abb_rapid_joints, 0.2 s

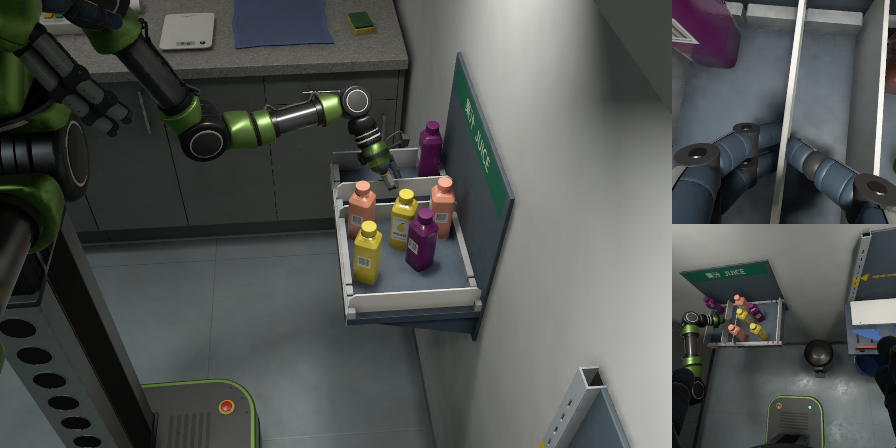R joints 89 90 139 -26 74 -24, 218 -250 1704, 63 20 -75, 11 -98 -17, 126, tips 0 -75 146, 12 74 147, -12 74 147. L joints 16 15 78 40 -82 64, 641 304 989, 43 10 -90, 4 -99 -10, 0, tips 0 7 144, 12 -7 146, -12 -7 146. Torso joints 823. Base. Camera 400 -858 2090, 6 68 -73, 100 -9 0
T_ROB_R: MoveAbsJ [88.9,90.4,138.6,-26.4,73.7,-24.2], vmax, fine, tool0;
T_ROB_R: g_MoveTo 126.1;
T_ROB_R: Set_thumb [0.0,-74.8,145.6];
T_ROB_R: Set_index [11.5,73.6,146.7];
T_ROB_R: Set_middle [-11.5,73.6,146.7];
T_ROB_L: MoveAbsJ [16.0,15.3,77.9,40.2,-81.7,63.6], vmax, fine, tool0;
T_ROB_L: g_MoveTo 0.0;
T_ROB_L: Set_thumb [0.0,7.2,143.8];
T_ROB_L: Set_index [11.5,-7.1,146.1];
T_ROB_L: Set_middle [-11.5,-7.0,145.9];
Set_torso [823.3];
Set_base [0.0,0.0,0.0];

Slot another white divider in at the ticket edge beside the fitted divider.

T_ROB_R: MoveAbsJ [88.6,90.4,138.5,-26.6,73.7,-24.0], vmax, fine, tool0;
T_ROB_L: MoveAbsJ [16.0,15.5,76.1,40.3,-80.6,62.6], vmax, fine, tool0;
T_ROB_L: Set_thumb [0.0,-19.9,127.6];
T_ROB_L: Set_index [11.5,17.8,132.1];
T_ROB_L: Set_middle [-11.5,16.2,132.9];
